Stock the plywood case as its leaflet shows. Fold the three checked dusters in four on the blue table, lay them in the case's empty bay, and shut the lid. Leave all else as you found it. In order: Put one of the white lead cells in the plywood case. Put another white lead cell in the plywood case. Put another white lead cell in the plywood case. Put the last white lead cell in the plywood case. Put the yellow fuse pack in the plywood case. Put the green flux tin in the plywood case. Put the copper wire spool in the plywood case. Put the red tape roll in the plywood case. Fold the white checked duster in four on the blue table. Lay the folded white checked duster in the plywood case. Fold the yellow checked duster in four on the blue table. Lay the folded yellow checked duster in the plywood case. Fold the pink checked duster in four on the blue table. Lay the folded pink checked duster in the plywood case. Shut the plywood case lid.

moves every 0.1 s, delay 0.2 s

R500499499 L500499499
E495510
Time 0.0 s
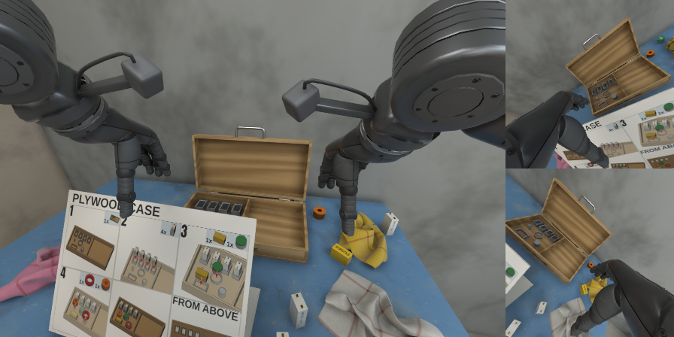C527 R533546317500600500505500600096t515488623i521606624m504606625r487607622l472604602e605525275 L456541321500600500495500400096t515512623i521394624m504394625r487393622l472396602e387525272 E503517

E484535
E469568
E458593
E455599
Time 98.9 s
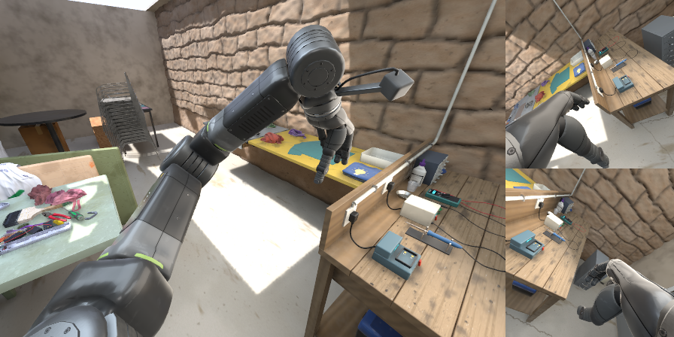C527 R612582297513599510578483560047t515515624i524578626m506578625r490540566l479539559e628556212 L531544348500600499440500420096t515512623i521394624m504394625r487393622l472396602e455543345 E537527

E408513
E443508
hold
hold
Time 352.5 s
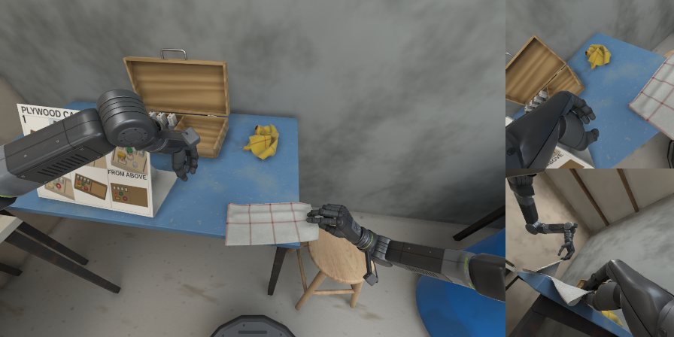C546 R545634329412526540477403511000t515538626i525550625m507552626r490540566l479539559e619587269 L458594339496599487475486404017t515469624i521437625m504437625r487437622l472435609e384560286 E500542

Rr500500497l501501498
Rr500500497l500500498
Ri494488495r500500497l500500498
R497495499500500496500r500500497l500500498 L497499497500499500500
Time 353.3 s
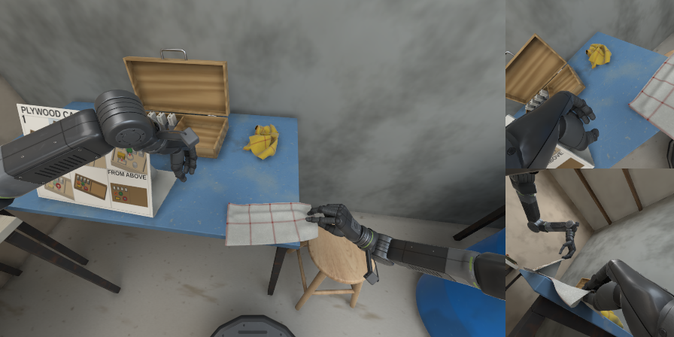C547 R544633329414531540471405511000t513540625i523549625m503550625r490540558l479540553e621584268 L457594339497599487476487404017t515469624i521437625m504437625r487437622l472435609e383560285 E500542

R489487499501500484500r499501499l500501499e511476497 L490498493501497500500
R489487500501500484500 L490499493501497500500
R489487499501500484500r500501499 L491498492501498500500
R488487499500500484500r500502499 L490498492501498500500
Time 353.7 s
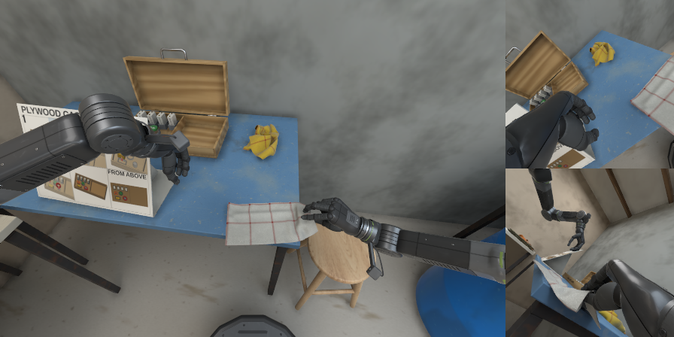C547 R540628329423549541451414510000t513540625i524548625m503550625r490541557l478541551e626574266 L453594336498599488479488403017t515469624i521437625m504437625r487437622l472435609e380560281 E500542

R488486499500500484500 L490498492501497499500
R488486499500500485500 L490499492501497499500
R488487499501500485500 L490498492501497500500
R487487499501500484500 L488498491501497500500
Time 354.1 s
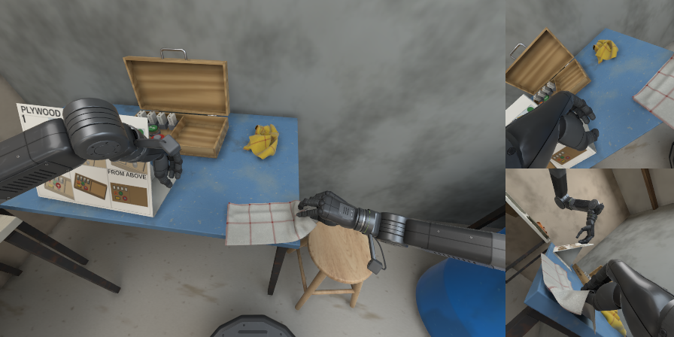C547 R536624329436564541433427510000t513540625i524548625m503550625r490543556l478542551e629567265 L449593333498599490483490402017t515469624i521437625m504437625r487437622l472435609e377559277 E500542

R486487499501499484500 L486498491501497500500
R484485499501499484500 L483499489502497500500
R482486499501500485500 L480499489502496500500
R481485499501500484500 L478499487502496500500
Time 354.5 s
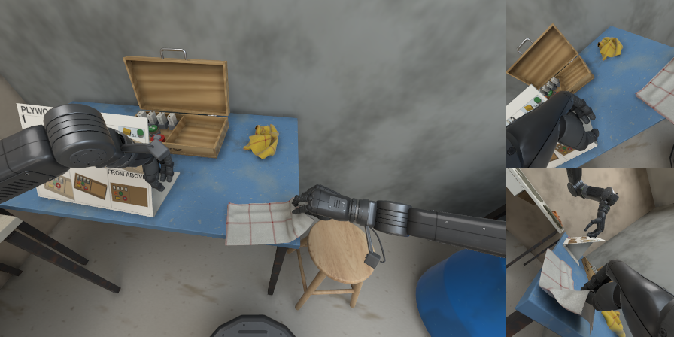C547 R531620329451576542419442509000t513540625i524548625m503550625r490543556l478542551e629560267 L445593330499600491487491401017t515469624i521437625m504437625r487437622l472435609e374559272 E500542

R480485498500500484500 L477499487501496500500
R480485498500500484500 L476499487501496500500
R481486498500500484500 L476500487501495500500
R481487499501500484500 L476500487502495500500
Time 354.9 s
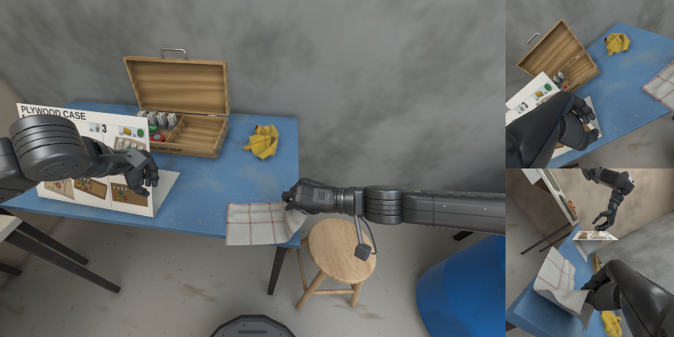C547 R525615328468584543408461508000t513540625i524548625m503550625r490543556l478542551e625548276 L436593326500600494492494401017t515469624i521437625m504437625r487437622l472435609e369557262 E500542

R480488499501500484500 L476499487502495500500
R480492498501500485500 L476499488502495500500
R480496498501500485500 L477499488502494500500
R480502498501500485500 L479499490503493500500
